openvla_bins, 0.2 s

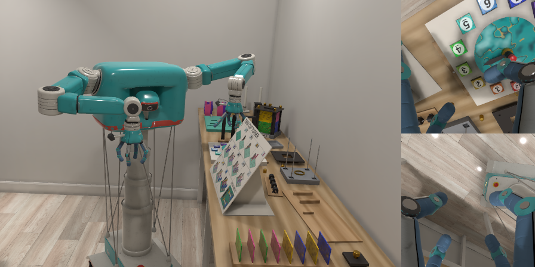R -269 103 1472, -6 96 29, 13 -28 95, 67, tips 0 -40 123, 41 0 123, 0 40 123, -40 0 123. L 157 -32 1840, -6 96 28, -34 -28 90, 50, tips 0 32 112, 94 0 111, 0 -31 112, -94 0 110. Base. Camera 665, 6 -96 -29

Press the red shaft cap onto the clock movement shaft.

128 128 128 128 128 128 135 128 128 128 128 128 128 128 128 128 128 128 128 114 117 91 127 150 135 101 128 128 128 128 128 128 128 128 128 128 128 128 128 128 128
